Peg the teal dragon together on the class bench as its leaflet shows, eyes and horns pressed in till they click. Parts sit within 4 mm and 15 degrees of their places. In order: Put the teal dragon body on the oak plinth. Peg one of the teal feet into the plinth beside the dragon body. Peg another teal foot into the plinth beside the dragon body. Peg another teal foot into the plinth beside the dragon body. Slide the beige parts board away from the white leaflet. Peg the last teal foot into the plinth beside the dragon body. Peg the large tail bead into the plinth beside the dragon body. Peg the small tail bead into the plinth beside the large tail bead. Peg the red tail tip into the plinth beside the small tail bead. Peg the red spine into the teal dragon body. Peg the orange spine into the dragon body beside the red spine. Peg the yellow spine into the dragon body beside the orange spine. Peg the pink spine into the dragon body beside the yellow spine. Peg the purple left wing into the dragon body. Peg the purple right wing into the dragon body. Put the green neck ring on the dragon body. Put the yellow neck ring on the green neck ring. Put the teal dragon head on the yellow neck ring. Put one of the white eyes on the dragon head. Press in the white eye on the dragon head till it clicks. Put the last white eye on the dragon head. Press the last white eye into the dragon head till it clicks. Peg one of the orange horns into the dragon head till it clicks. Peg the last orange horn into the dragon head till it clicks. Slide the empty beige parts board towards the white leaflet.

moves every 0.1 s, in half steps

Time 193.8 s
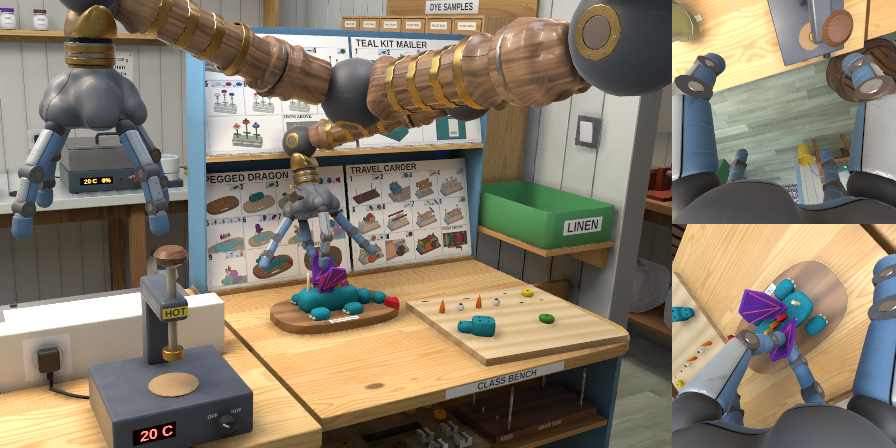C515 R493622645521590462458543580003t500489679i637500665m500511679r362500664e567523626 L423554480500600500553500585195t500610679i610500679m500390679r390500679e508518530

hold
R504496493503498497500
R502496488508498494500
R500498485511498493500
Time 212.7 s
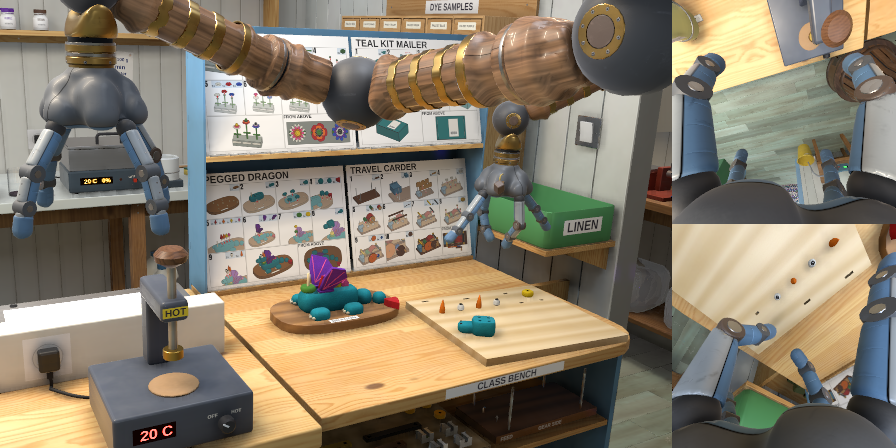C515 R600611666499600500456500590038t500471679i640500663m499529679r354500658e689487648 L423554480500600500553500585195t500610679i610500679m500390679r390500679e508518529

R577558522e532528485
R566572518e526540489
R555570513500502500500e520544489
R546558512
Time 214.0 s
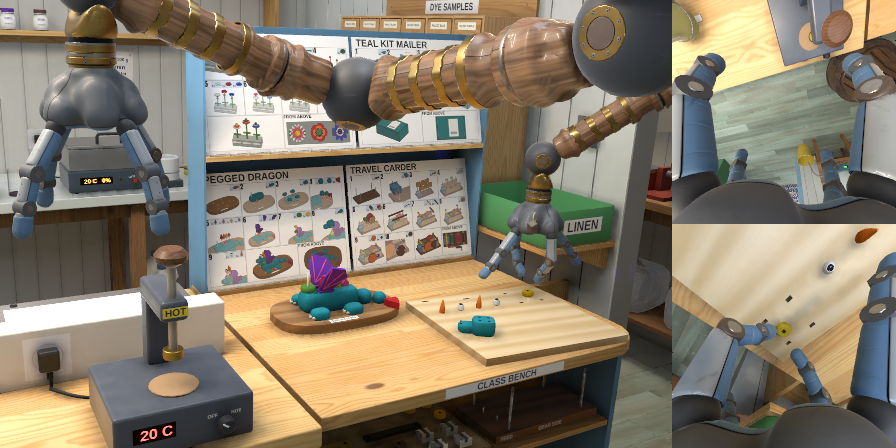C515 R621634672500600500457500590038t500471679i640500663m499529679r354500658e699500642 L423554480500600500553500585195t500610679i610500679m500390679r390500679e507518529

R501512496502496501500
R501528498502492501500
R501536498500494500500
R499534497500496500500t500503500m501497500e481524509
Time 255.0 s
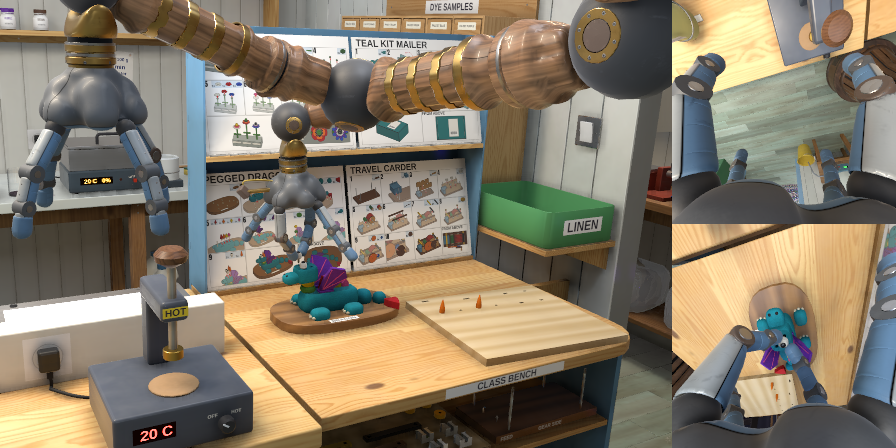C515 R481612630507600505551492586013t500483679i639500663m500516679r362500665e576508636 L423554480500600500553500585195t500610679i610500679m500390679r390500679e508518530

hold
hold
hold
hold
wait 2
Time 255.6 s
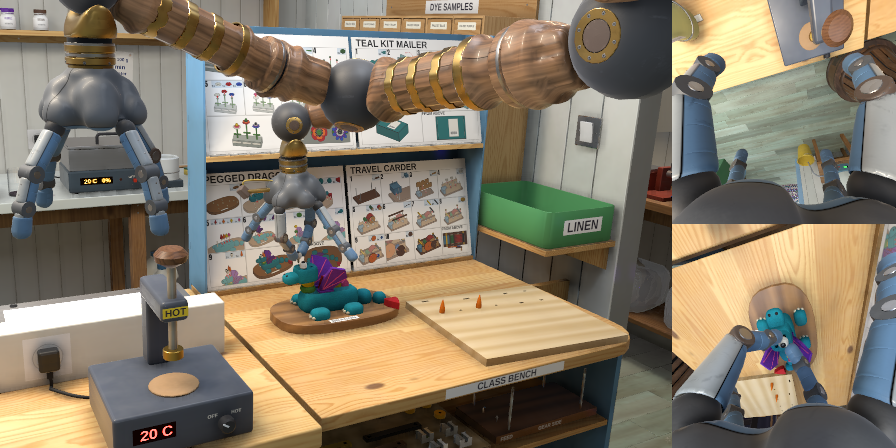C515 R481612630507600505551492586013t500483679i639500663m500516679r362500665e576508637 L423554480500600500553500585195t500610679i610500679m500390679r390500679e508518530

hold
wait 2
R504502499498500499500
R506506502496502501500
R506506502
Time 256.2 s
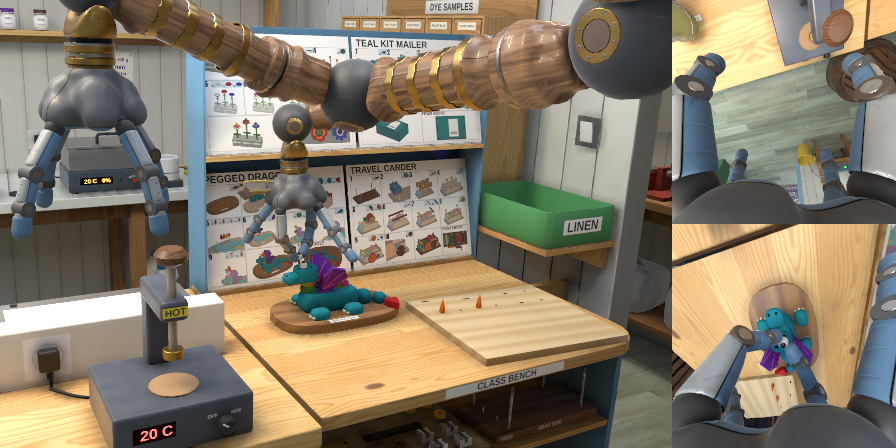C515 R481613630507600503552494585013t500483679i639500663m500516679r362500665e576509637 L423554480500600500553500585195t500610679i610500679m500390679r390500679e508518530

R504504499
R505504497
R503506497
hold
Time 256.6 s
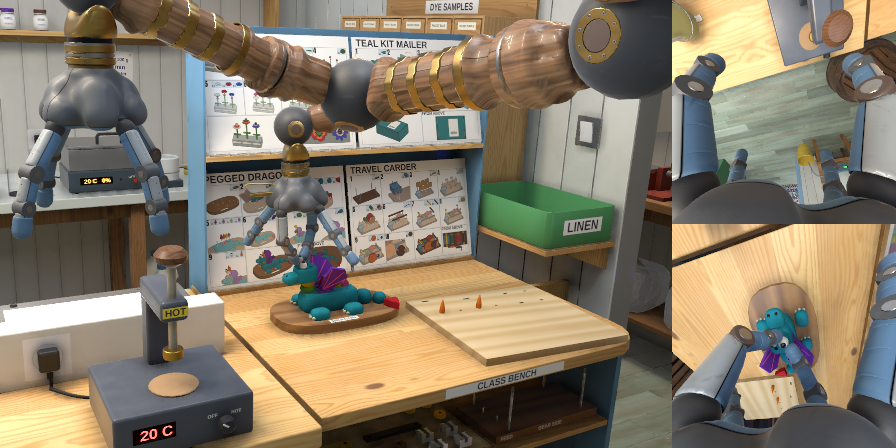C515 R482614630506600503552494585013t500483679i639500663m500516679r362500665e577510637 L423554480500600500553500585195t500610679i610500679m500390679r390500679e508518530

hold
hold
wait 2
R503502499
R503506499
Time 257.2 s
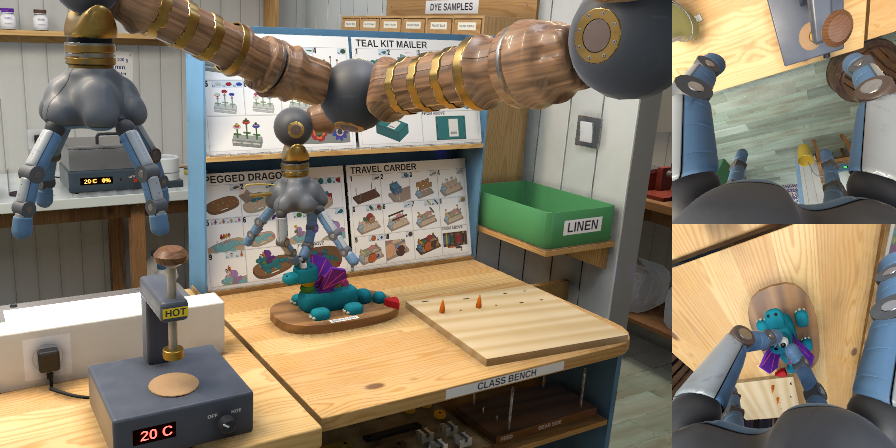C515 R482615630506600503552494585013t500483679i639500663m500516679r362500665e577511637 L423554480500600500553500585195t500610679i610500679m500390679r390500679e508518530

hold
hold
hold
Rm500499500r498500498
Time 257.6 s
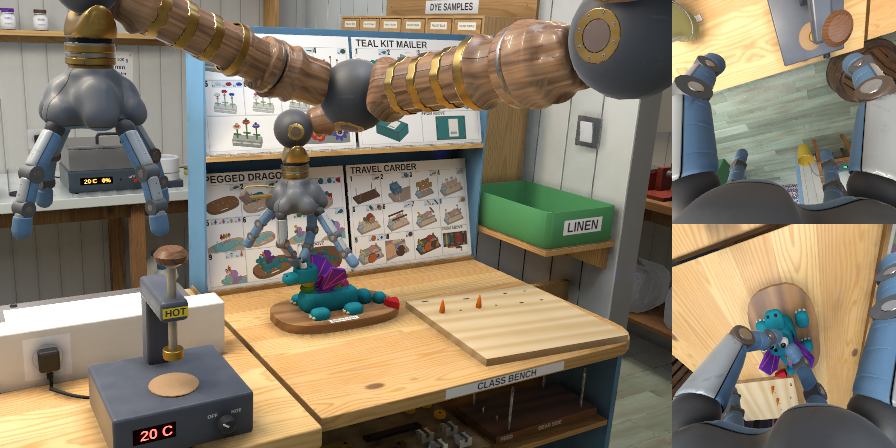C515 R482616630506600503552494585013t500483679i639500663m500516679r362500665e577511637 L423554480500600500553500585195t500610679i610500679m500390679r390500679e508518530

R503500499t500501500m500499500r499500500
Rt500499500m500501500r499500500
Rt500498500m500502499
Rt500497500m500503500
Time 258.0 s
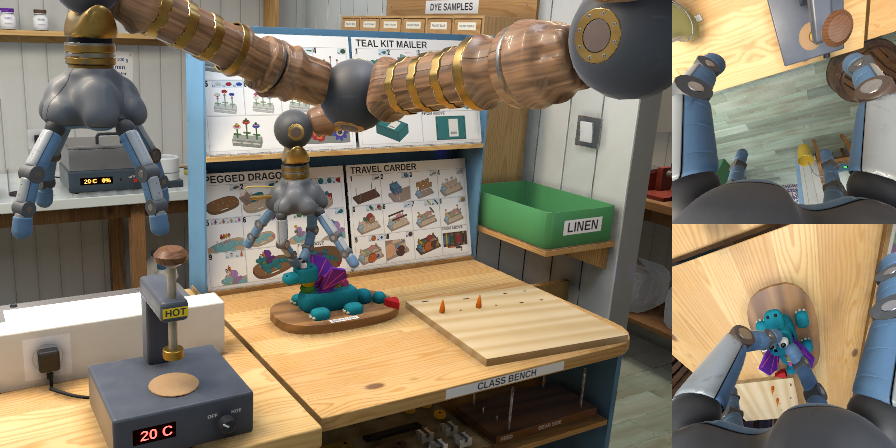C515 R482616630506600503552494585015t500483679i639500663m500517679r362500664e577511637 L423554480500600500553500585195t500610679i610500679m500390679r390500679e508518530

R501496498t500496500m500504500
R501484496499506502500t500498500i503500498r496500497
R501474496499516502500t500499500i505500496r494500495
R503478499499534504500i505500496r494500495e500494500
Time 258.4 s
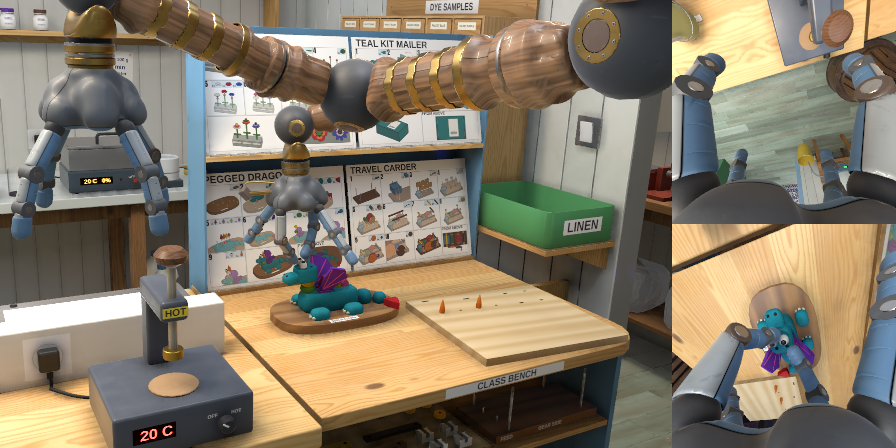C515 R482613630506600502556495582021t500480679i642500661m500520679r360500663e577510637 L423554480500600500553500585195t500610679i610500679m500390679r390500679e508518530

R503486499500550508500r495500495e509500505
R504488499500558508500i502500498r496500497e510500507
R507492498498556508500t500503500i502500498m500497500r497500497
R504492499498534506500t500505500m500495500
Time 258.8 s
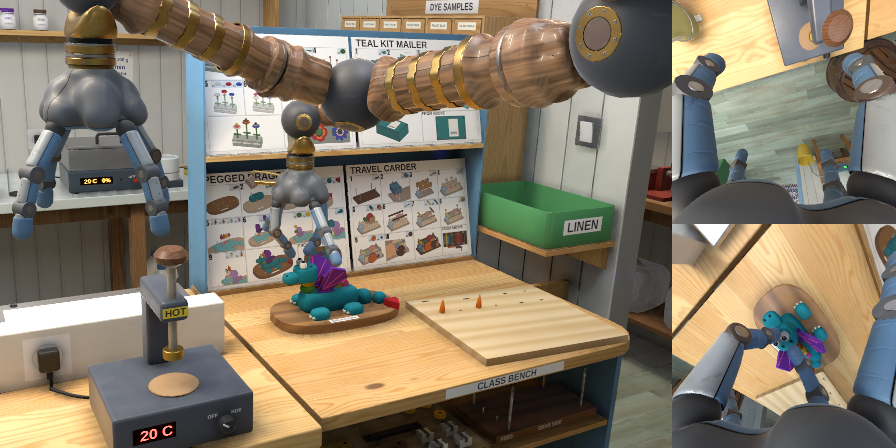C515 R482611630501600500585499553021t500480679i645500658m500520679r356500660e582509640 L423554480500600500553500585195t500610679i610500679m500390679r390500679e508518530

Rt500505500i501500499m500495500
Rt500505500m500494500
Rt500505500m500494500
Rt500505500m500494500
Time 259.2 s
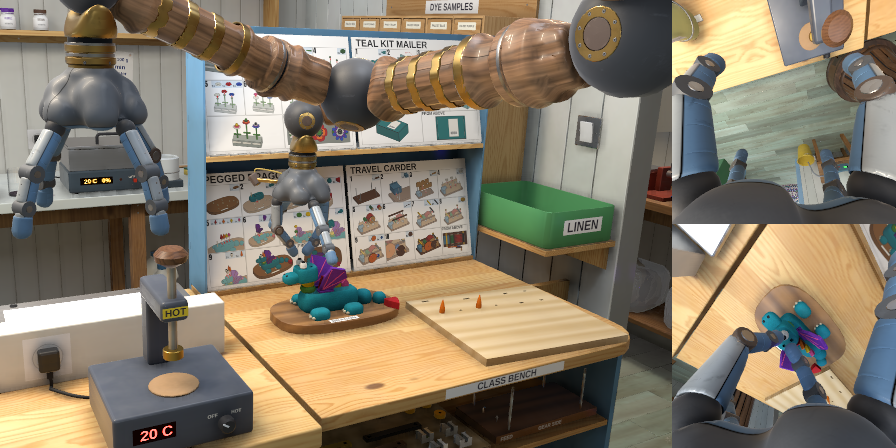C515 R482611630500600500587500549010t500486679i646500657m500515679r354500657e582509641 L423554480500600500553500585195t500610679i610500679m500390679r390500679e508518530

Rt500505500m500494499
Rt500505500m500494499
Rt500502500m500498499
Rt500506496i498500502m500490494r503500502
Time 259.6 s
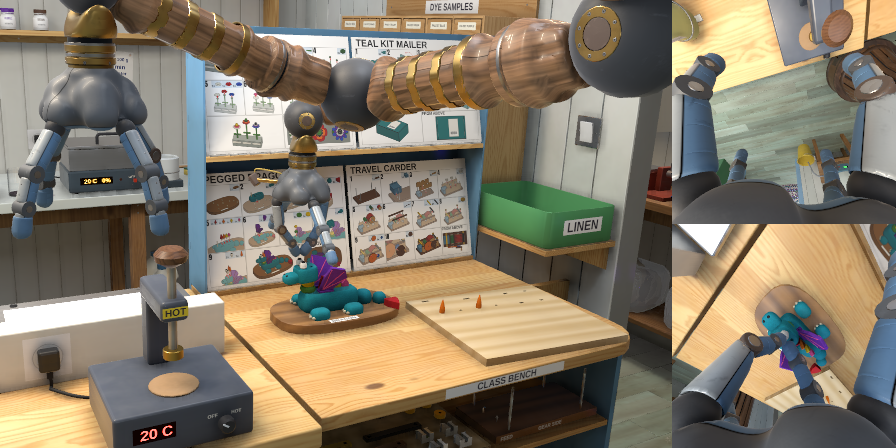C515 R482611630500600500587500549000t500491679i646500657m500509679r354500657e582509641 L423554480500600500553500585195t500610679i610500679m500390679r390500679e508518530

Rt500515491i493500506m500478486r507500506
Rt500517489i492500506m500475483r508500506
Rt500510494i492500506m500485491r508500506
Rt500502498i492500506m500495497r508500506
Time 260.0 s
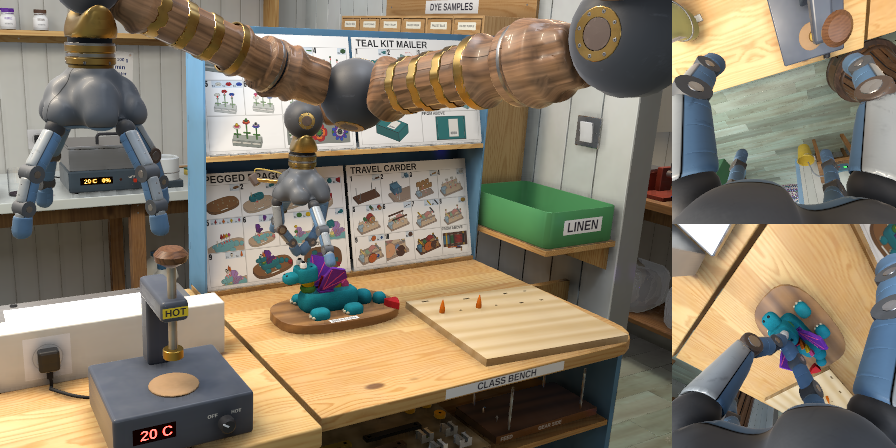C515 R482611630500600500587500549000t500493678i637500664m500507678r363500664e582509641 L423554480500600500553500585195t500610679i610500679m500390679r390500679e508518530

R501500498t500501499i492500505m500497499r508500505
R501504498t500501499i492500505r508500505
R501508496i493500505m500497498r506500504
R503512497i498500502m500497498r502500502
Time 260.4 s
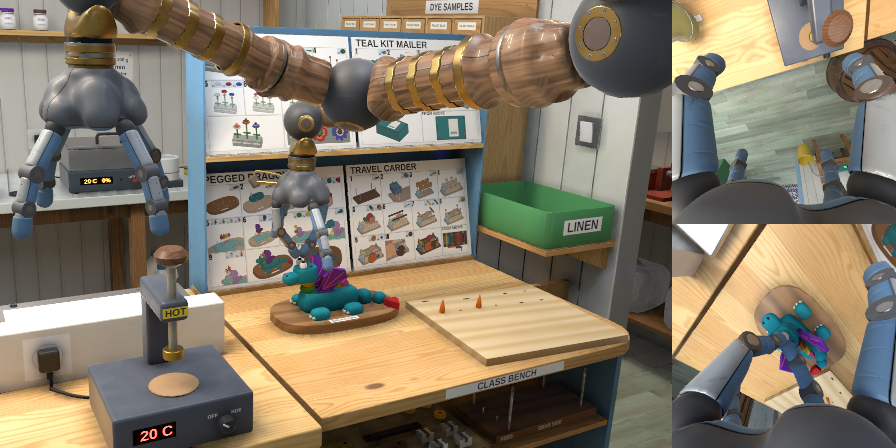C515 R482612630500600500587500549000t500491679i629500670m500507678r371500670e582510641 L423554480500600500553500585195t500610679i610500679m500390679r390500679e508518530

R503512497i501500500r499500500
R503512499
R501514496t500504497i504500497m500495497r496500497
R501516496t500505497i505500496r495500497
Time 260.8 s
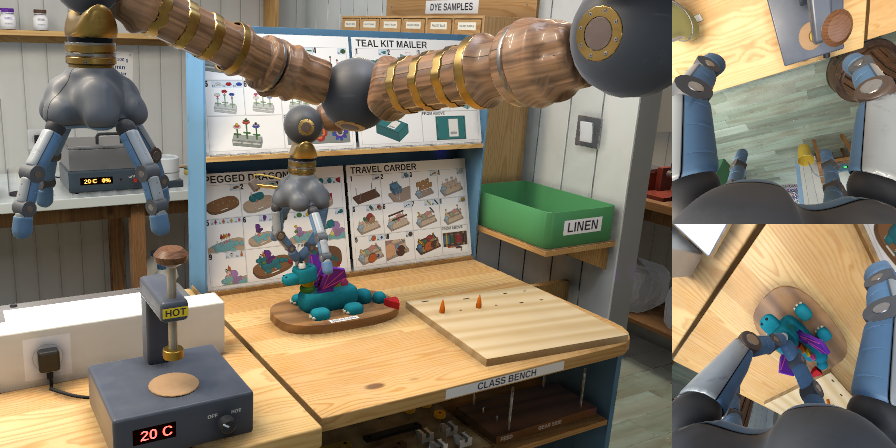C515 R482614630500600500587500549000t500491678i631500669m501506677r369500669e582512640 L423554480500600500553500585195t500610679i610500679m500390679r390500679e508518530

R503520497i506500496r494500496
Rt500505498m499495498
R505514497t500504498m499496498
R505500497t500505498i501500499m499494498r498500499
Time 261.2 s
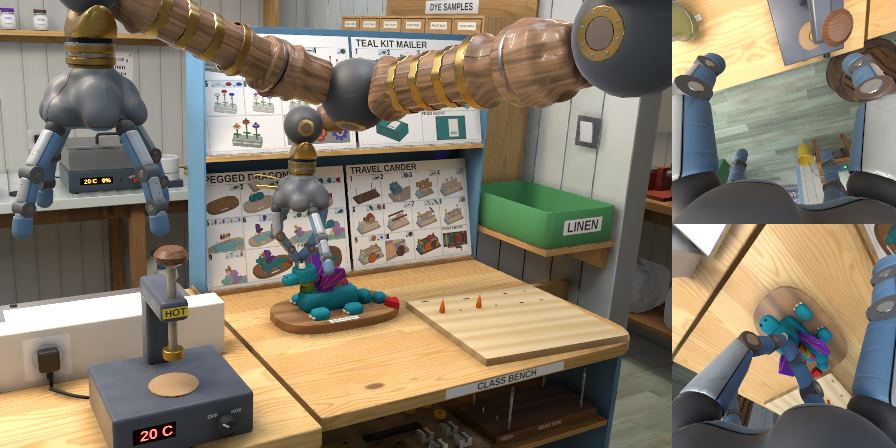C515 R482614630499600500587500549000t500492678i636500665m501506677r364500666e582512640 L423554480500600500553500585195t500610679i610500679m500390679r390500679e508518530

R503486497e490490497
R503480499m499493497e490488497
R503480497r499500499
R503486497t500506497m500492495r498500498
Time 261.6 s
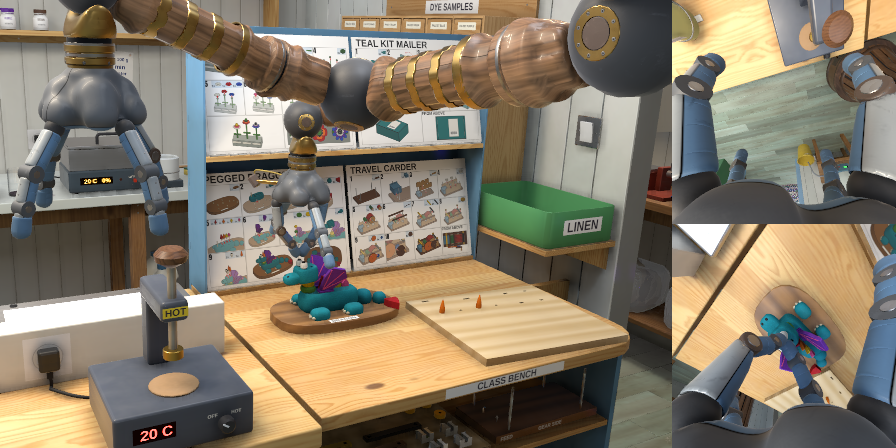C515 R482611630500600500587500549000t500492678i637500665m500506678r362500665e582509641 L423554480500600500553500585195t500610679i610500679m500390679r390500679e508518530

Ri499500501m500491495r499500499
Rt500508496i498500502m499490494r502500501
Rt500509495i497500502m499488493r504500503
Rt500509495i497500502m499487492r505500503
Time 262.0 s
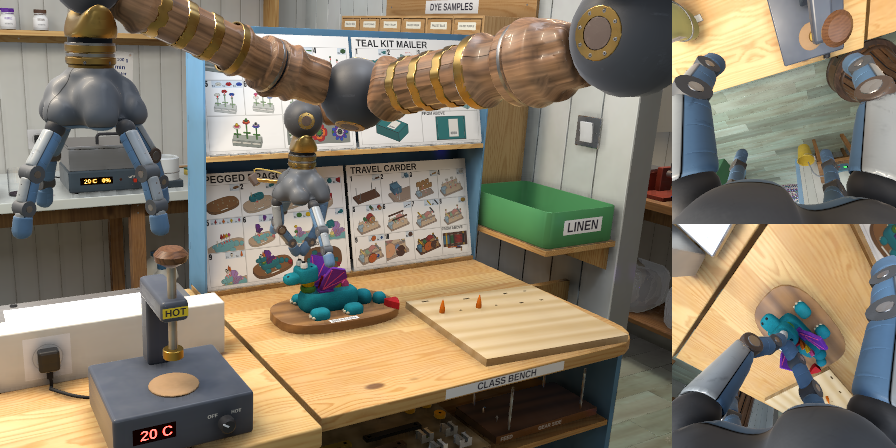C515 R482611630500600500587500549000t500492679i634500667m500507679r364500666e582509641 L423554480500600500553500585195t500610679i610500679m500390679r390500679e508518530

Rt500507496i493500505m500490494r508500505
R509492499t500505497i496500503m500493495r505500503
R521480498500496500500t500497498i504500498m500502497r496500498
R541476502500486500500t500486502i513500490m499512500r487500491
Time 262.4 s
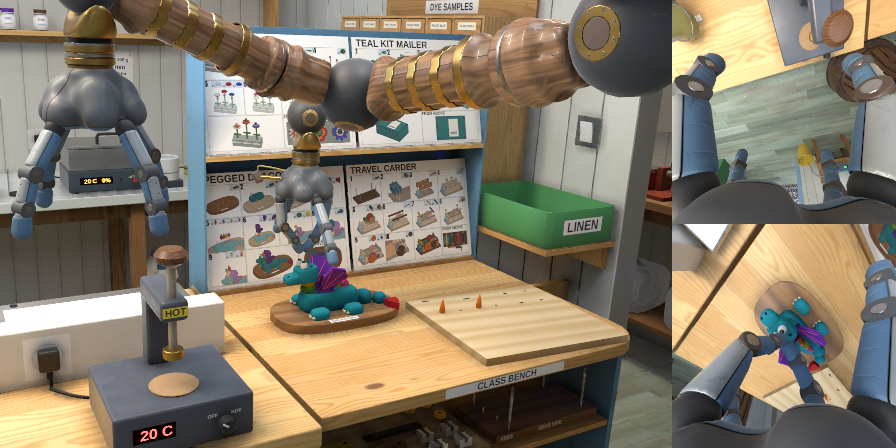C515 R485608630500600500586500551000t500491678i634500667m501508677r366500667e584508642 L423554480500600500553500585195t500610679i610500679m500390679r390500679e508518530

R565484506500476500500t500485502m499515501r487500490
R584494507500468500500t500489501i509500492r491500492e563492532
R594498508500464500500t500497499i508500493e572490533
R600500510499462497500i508500493e572486531
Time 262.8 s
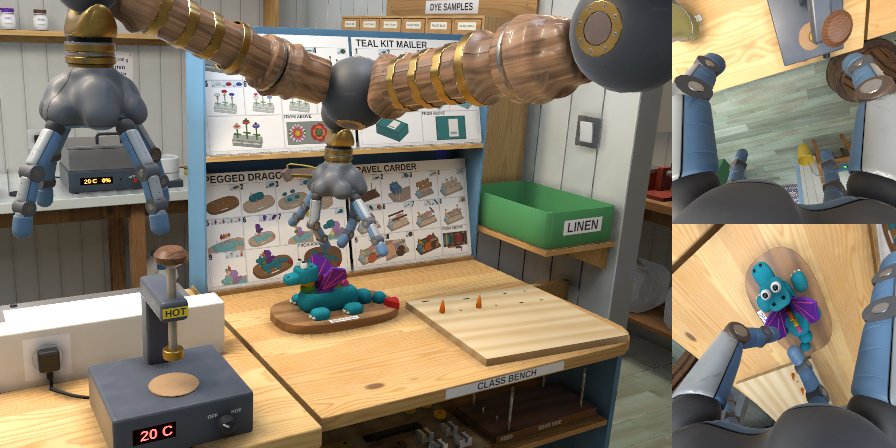C515 R504607632499600501570500571024t500478679i643500660m500522679r355500658e600504650 L423554480500600500553500585195t500610679i610500679m500390679r390500679e508517530

R600500510499462497500i505500496
R598500509498462499500m500499500
R598508507499460497500t500501500
R596520509499460497500e571500514
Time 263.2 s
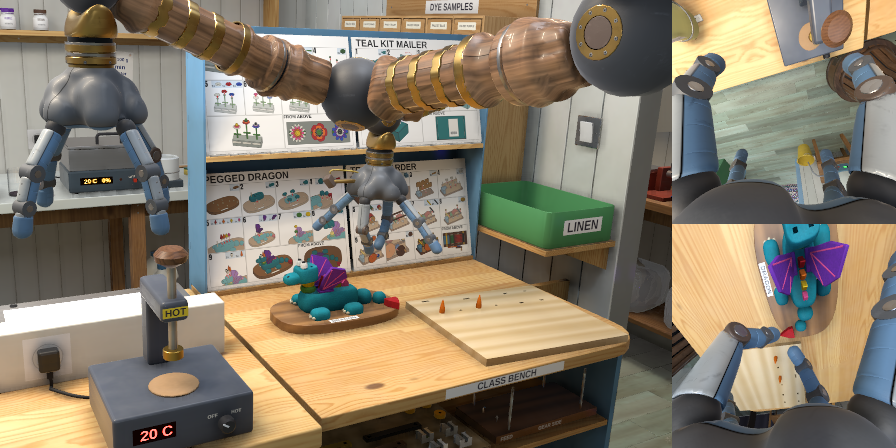C515 R523608635499600500549500587024t500478679i646500657m500522679r354500657e620502656 L423554480500600500553500585195t500610679i610500679m500390679r390500679e508518530

R592532508499462497500e566502510
R587542508501462498500e561510506
R584550505500462500500e553512504
R582552506498462499500
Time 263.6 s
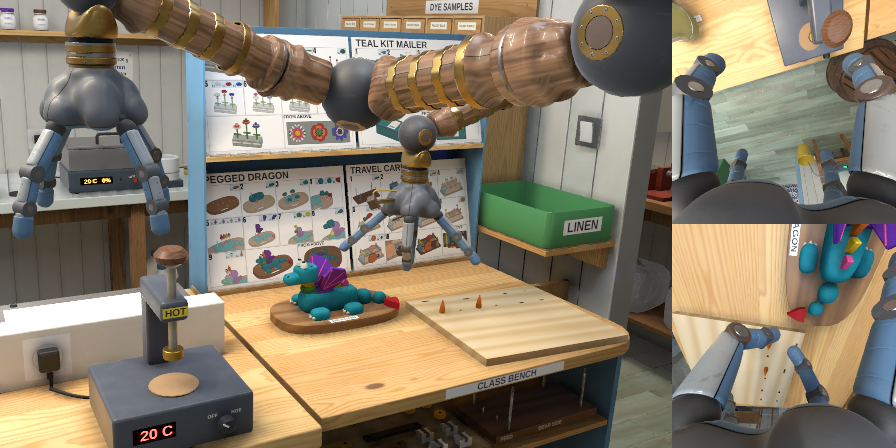C515 R545619637499600500516500599023t500479679i646500657m500521679r354500657e636503658 L423554480500600500553500585195t500610679i610500679m500390679r390500679e508518530

R580552506499462497500
R574546504501466498500
R566540504500472500500
R551532503500478500500e526504498
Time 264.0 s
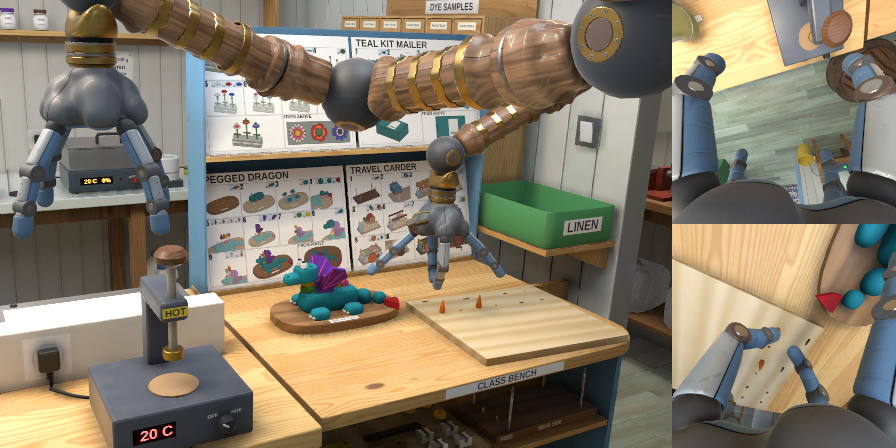C515 R560629639500600499491501600023t500479679i646500657m500521679r354500657e648506658 L423554480500600500553500585195t500610679i610500679m500390679r390500679e508518530

R537524501500482500500
R523514501501488498500
R509504497
hold
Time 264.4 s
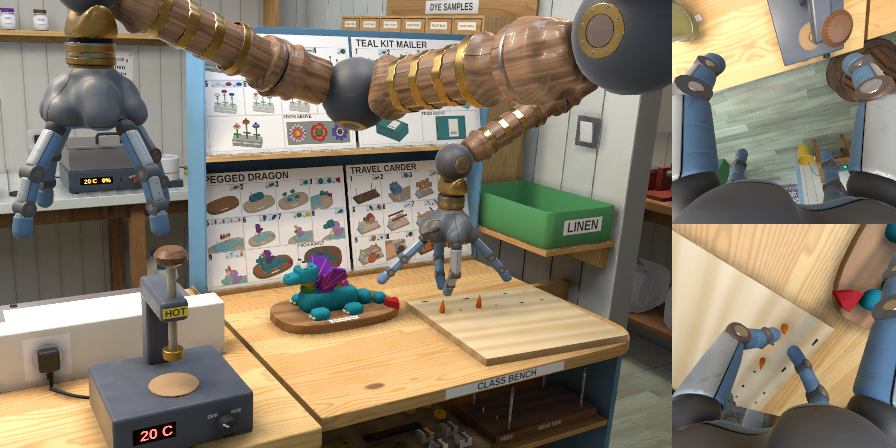C515 R564632639500600499484501599023t500479679i646500657m500521679r354500657e651506658 L423554480500600500553500585195t500610679i610500679m500390679r390500679e508518529

hold
hold
hold
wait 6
R499514497
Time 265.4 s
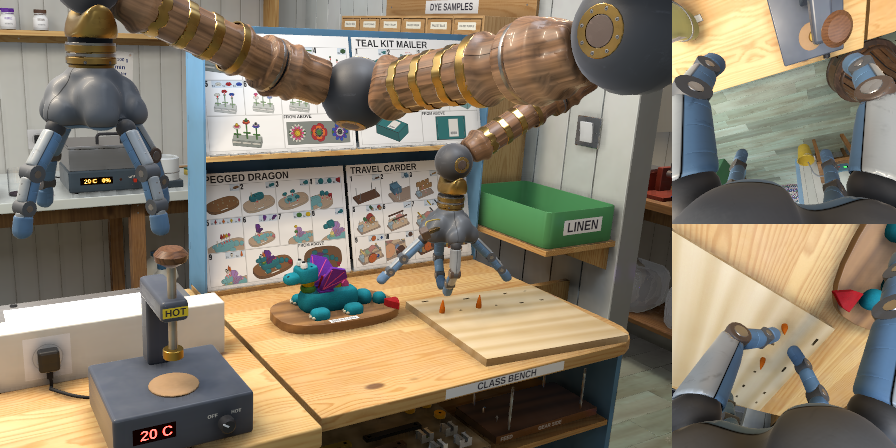C515 R564632639500600499484501599023t500479679i646500657m500521679r354500657e650505658 L423554480500600500553500585195t500610679i610500679m500390679r390500679e508518530

R499530497
R499536497
R500536500t500503500m500497500
R501530496t500505500m500495500e486522498
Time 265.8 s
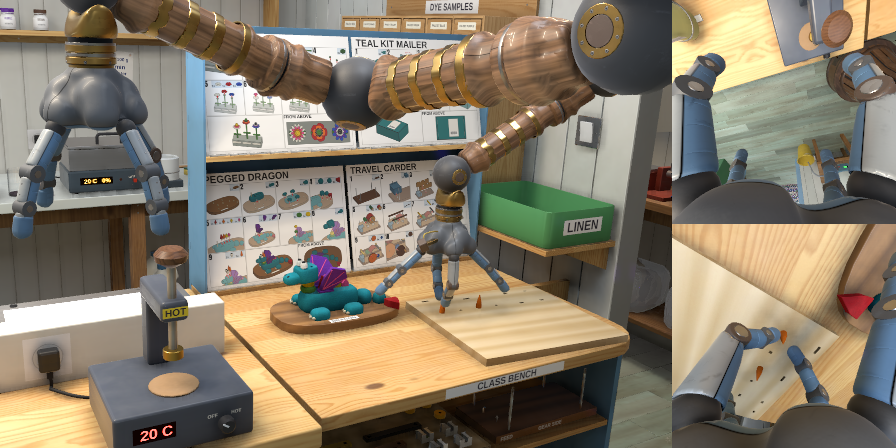C515 R564640639501600499484501599022t500479679i646500657m500521679r354500657e649512657 L423554480500600500553500585195t500610679i610500679m500390679r390500679e508518530

R503522497m500495500
R501510496t500505500m500494500
Rt500505500m500494500
Rt500505500m500494500
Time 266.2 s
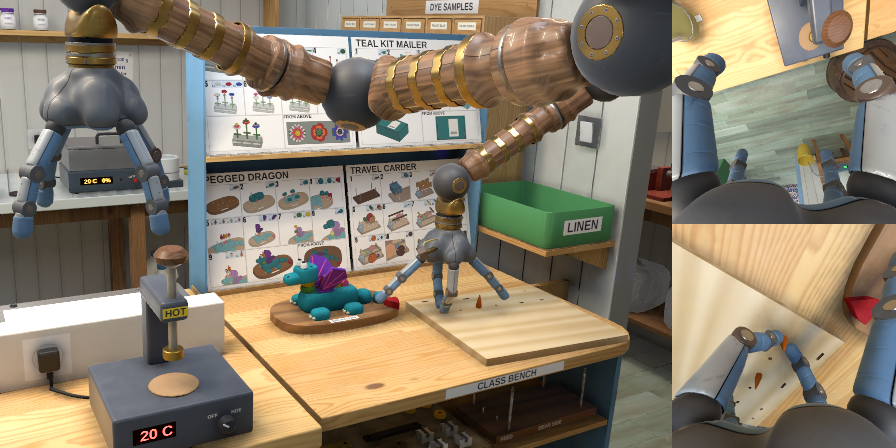C515 R564643639501600499484501599011t500485679i646500657m500515679r354500657e648513657 L423554480500600500553500585195t500610679i610500679m500390679r390500679e508518530

Rt500505500
R501498498t500502498i498500502m500496497r502500502
Ri496500504r505500504
Rr506500505
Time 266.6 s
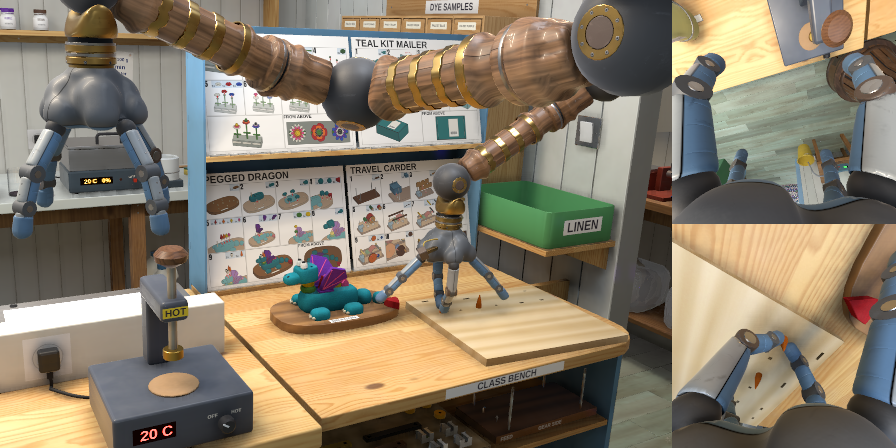C515 R564643639500600499484501599007t500487679i645500659m500513679r356500659e648513657 L423554480500600500553500585195t500610679i610500679m500390679r390500679e508518530

Rr506500505
R501494498
R501476496i498500501r503500503
R499454496
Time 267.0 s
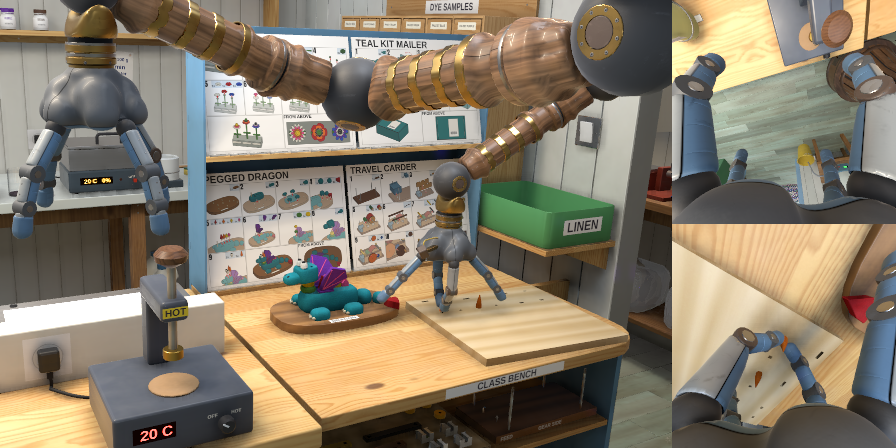C515 R564641639500600499484501599007t500486678i642500661m500513679r361500663e649512657 L423554480500600500553500585195t500610679i610500679m500390679r390500679e508518530

R483434495i498500502r502500502e487460507
R467422492i496500503r501500500e470454508
R450416491r499500499e460454507
R441414488503498499500i498500502r499500499e453458504
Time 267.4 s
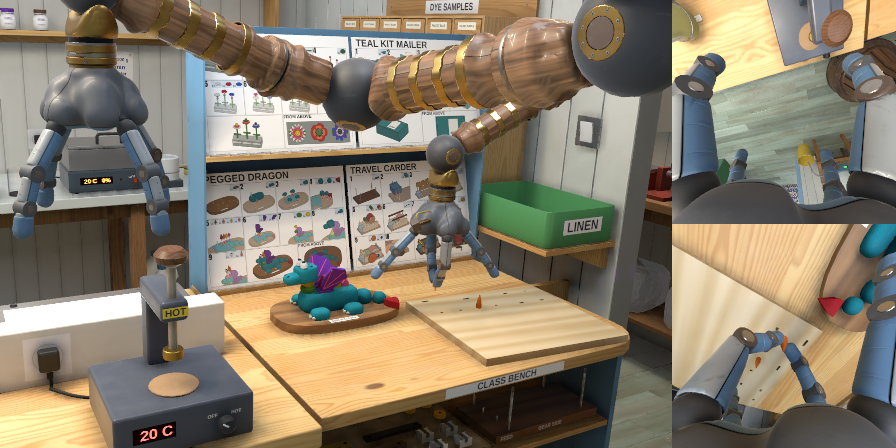C515 R557625638500600500484500599007t500486678i637500665m500513679r363500665e645502658 L423554480500600500553500585195t500610679i610500679m500390679r390500679e508518530

R435416486503496497500i499500500r501500500e441462503
R429426484501496496500e427464500 Le498502499
R417446483501496496500i502500498
R405464483503496497500
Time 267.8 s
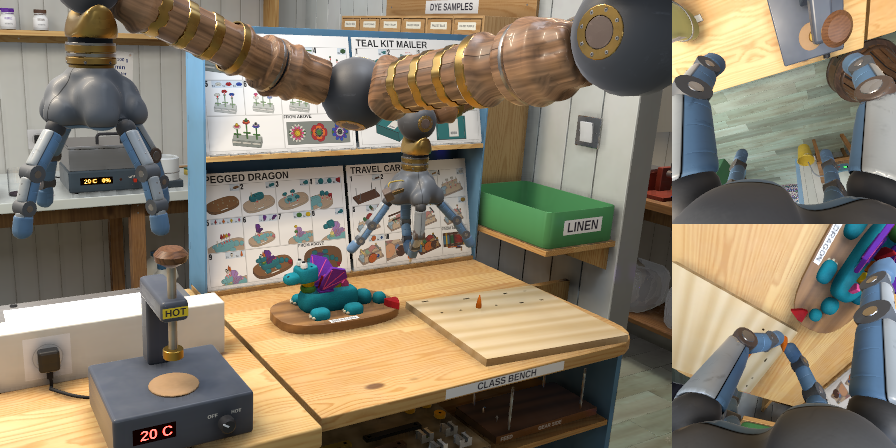C515 R543610636502600501482499598007t500486678i633500668m500513679r364500665e631494658 L423554480500600500553500585195t500610679i610500679m500390679r390500679e508518530

R399484481503496497500e392510483
R397494481e392516477
R397498481503498499500e392518471 Le497502497
R397498481504496499500e394518465
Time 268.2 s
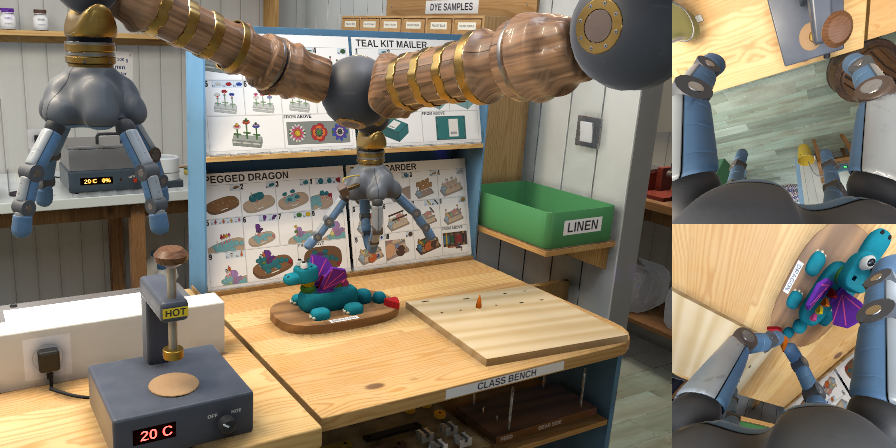C515 R518607632505600503479498598007t500487678i636500666m500513679r364500665e608496654 L423554480500600500553500585195t500610679i610500679m500390679r390500679e508517530

R398498479504496499500e395522461
R401496482504496499500e397518454
R411500483503496499500e410520453
R425500485503498499500
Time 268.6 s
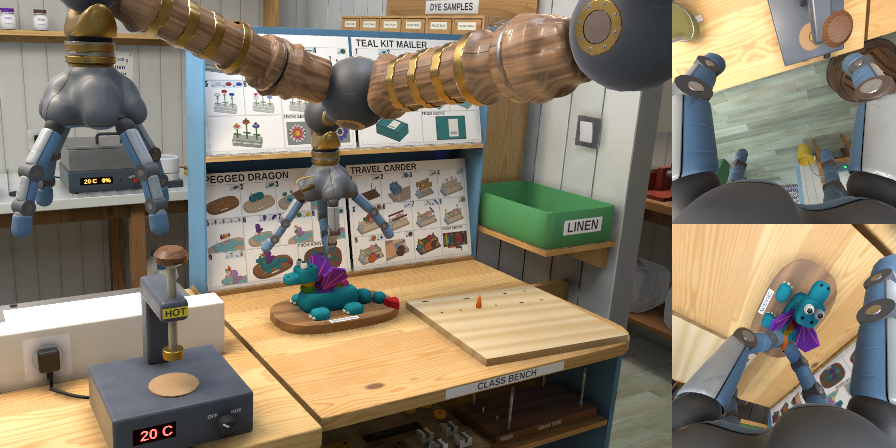C515 R498607629507600504476497597007t500486678i636500666m500513679r364500665e587499644 L423553480500600500553500585195t500610679i610500679m500390679r390500679e508517530

R451514489
R472514496
R492510500
hold
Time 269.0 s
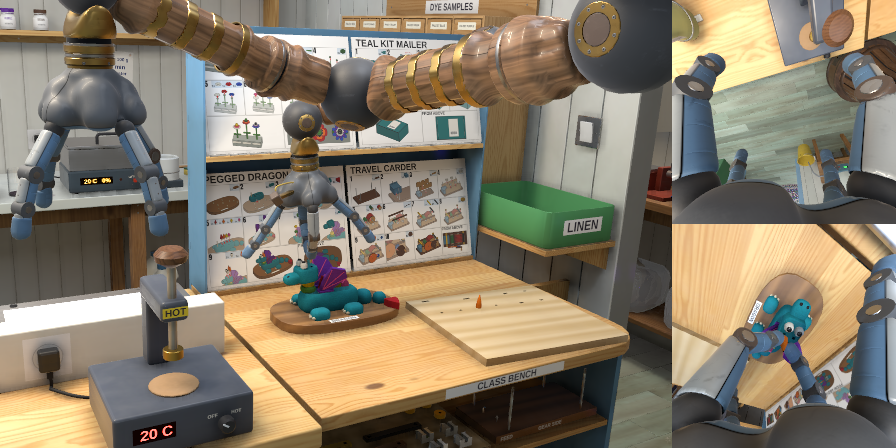C515 R488610627508600505476497597007t500486678i636500666m500513679r364500665e579503640 L423554480500600500553500585195t500610679i610500679m500390679r390500679e508518530

R504498499501500503500
hold
hold
hold
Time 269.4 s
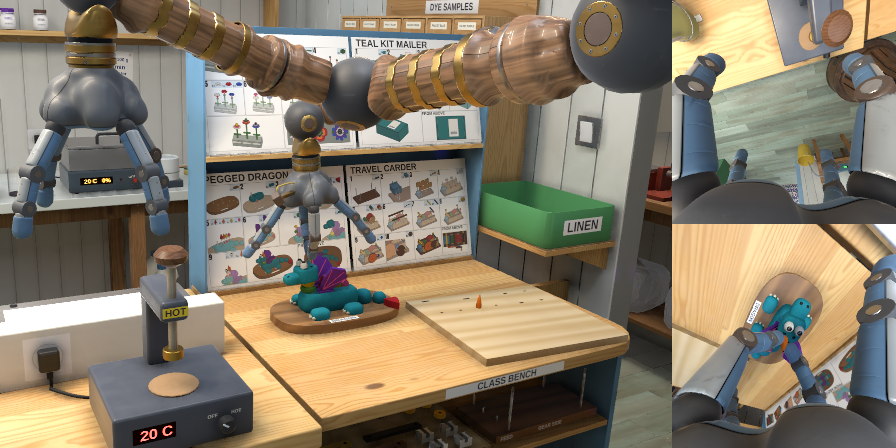C515 R488610628507600506476496597007t500486678i636500666m500513679r364500665e580503640 L423554480500600500553500585195t500610679i610500679m500390679r390500679e508518530

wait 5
R503498499
hold
hold
hold
